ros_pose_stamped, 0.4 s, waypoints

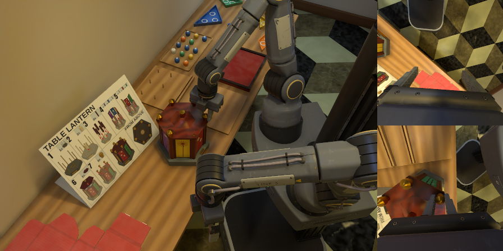R 336 -208 1004, 0 0 -100, -77 64 0, 23. L 435 222 1124, 0 0 -100, 0 100 0, 110. Base. Camera 556 574 1987, -12 -60 -79, -98 20 0
right_pose: {position: {x: 0.3362, y: -0.2078, z: 1.0044}, orientation: {x: 0.426, y: -0.905, z: 0.000, w: 0.001}}
right_gripper: {position: 0.0226}
left_pose: {position: {x: 0.4348, y: 0.2220, z: 1.1236}, orientation: {x: 0.000, y: -1.000, z: 0.000, w: 0.001}}
left_gripper: {position: 0.1100}
base: {forward: 0.0000, left: 0.0000, turn_left: 0.000}

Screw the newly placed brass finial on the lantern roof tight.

right_pose: {position: {x: 0.3361, y: -0.2076, z: 1.0048}, orientation: {x: -0.046, y: -0.999, z: -0.001, w: 0.002}}
right_gripper: {position: 0.0000}
left_pose: {position: {x: 0.4349, y: 0.2221, z: 1.1237}, orientation: {x: 0.000, y: -1.000, z: 0.000, w: 0.001}}
